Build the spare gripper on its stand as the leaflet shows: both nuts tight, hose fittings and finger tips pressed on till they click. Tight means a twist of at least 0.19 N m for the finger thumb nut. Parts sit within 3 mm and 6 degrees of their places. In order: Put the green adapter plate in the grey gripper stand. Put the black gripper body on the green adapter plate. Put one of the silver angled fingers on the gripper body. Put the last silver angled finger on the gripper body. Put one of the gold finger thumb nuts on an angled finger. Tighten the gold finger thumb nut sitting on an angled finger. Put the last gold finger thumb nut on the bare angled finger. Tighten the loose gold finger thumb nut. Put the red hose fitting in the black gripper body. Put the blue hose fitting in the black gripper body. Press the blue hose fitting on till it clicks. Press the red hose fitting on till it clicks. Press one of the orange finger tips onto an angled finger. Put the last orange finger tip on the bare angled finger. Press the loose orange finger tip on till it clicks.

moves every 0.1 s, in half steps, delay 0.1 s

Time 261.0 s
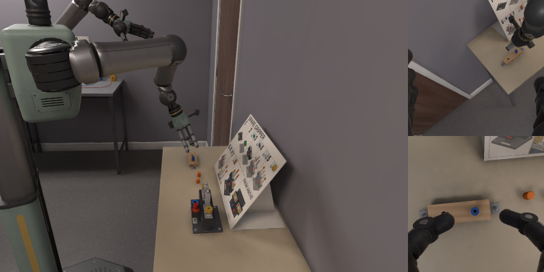C524 R492633536547588497506493400061t500461642i523602629m500540645r477600631e475526481 L428530592580556479453538421126t500576645i523426647m500426647r477426647e311535609

Rt500472500m500526500
Rt500485497m500512498
hold
hold
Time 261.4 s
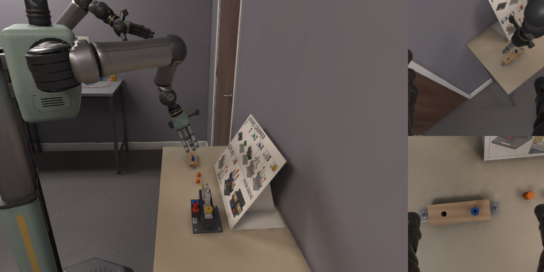C524 R492633536547588497506493400126t500426646i523602629m500573647r477600631e475526481 L428530592580556479453538421126t500576645i523426647m500426647r477426647e311535609

Rt500502500m500498500r500502498
Rt500505500m500494500
Rt500508500m500491500
Rt500510500m500490500
Rt500510499m500490499r500503497
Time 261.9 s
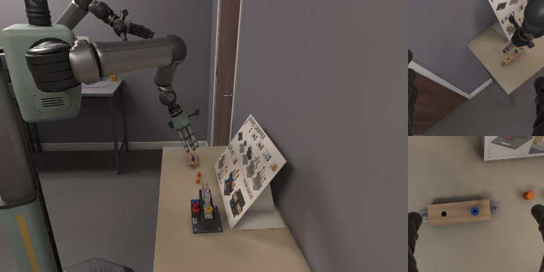C524 R492633536547588497506493400119t500430646i523602629m500567647r477599632e475526481 L428530592580556479453538421126t500576645i523426647m500426647r477426647e311535609

Rt500508499m500490499
Rt500506500m500490500
Rt500506500m500489500
Rt500507500m500494500
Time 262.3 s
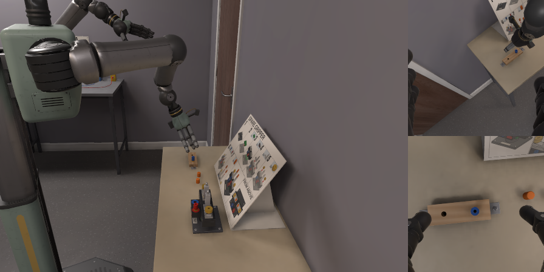C524 R492633536547588497506493400096t500440645i523602629m500555646r477599632e475526481 L428530592580556479453538421126t500576645i523426647m500426647r477426647e311535609

Rt500508500m500495500
Rt500508499m500497500
Rt500498500m500496500
Rt500501500i500498501m500490500r500502498
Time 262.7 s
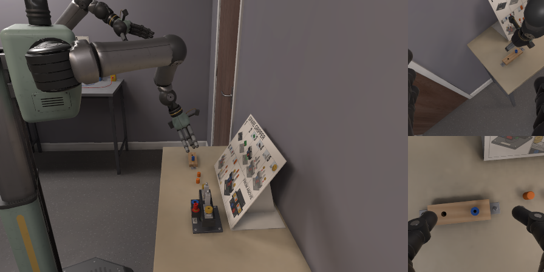C524 R492633536547588497506493400081t500448645i523602629m500547647r477599632e475526481 L428530592580556479453538421126t500576645i523426647m500426647r477426647e311535609

Rt500499500i500500499m500499500r500504497
Rt500504500i500501499m500502500
Rt500505500
Rt500505500
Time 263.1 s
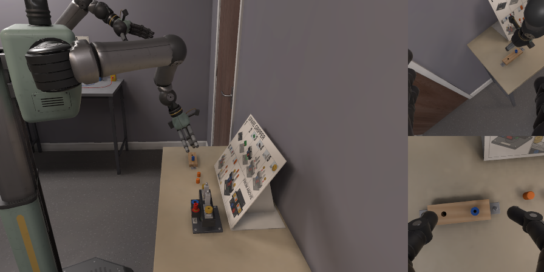C524 R492633536547588497506493400078t500448645i523602629m500543647r477601631e475526481 L428530592580556479453538421126t500576645i523426647m500426647r477426647e311535609

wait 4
R498498496
hold
hold
R500506496t500499500m500499500
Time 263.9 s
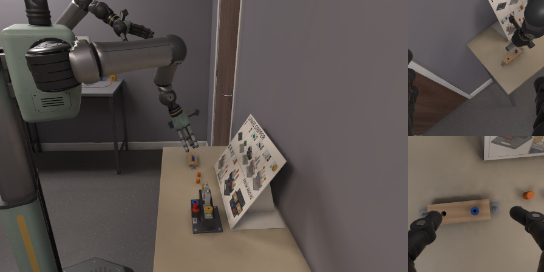C524 R492633536547588497506493400075t500452645i523603629m500545646r477603629e475526481 L428530592580556479453538421126t500576645i523426647m500426647r477426647e311535609

R500520496t500503500m500495500
R498540496t500507500m500492500
R499554498t500510500m500490500
R499550498498500501500t500510500m500489500
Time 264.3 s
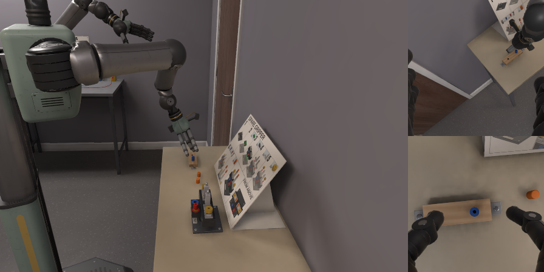C524 R492640535547588497506493400066t500456645i523603629m500540647r477603629e475529482 L428530592580556479453538421126t500576645i523426647m500426647r477426647e311535609

R499536498t500511500m500488500
R498516496t500511500m500488500
Rt500512500m500495500
R500498496t500506500m500495500
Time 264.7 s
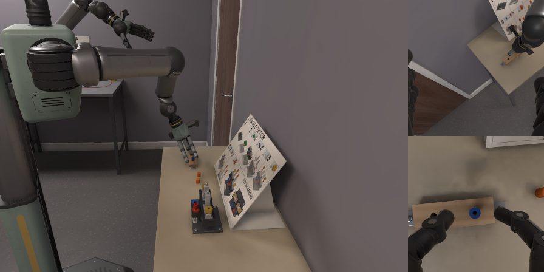C524 R492647535546589496506492400041t500468645i523603629m500526647r477603629e474535484 L428530592580556479453538421126t500576645i523426647m500426647r477426647e311535609

R501498497t500506500
Rt500503499m500496499
R499502498m500499500
R499516498t500503499m500497499
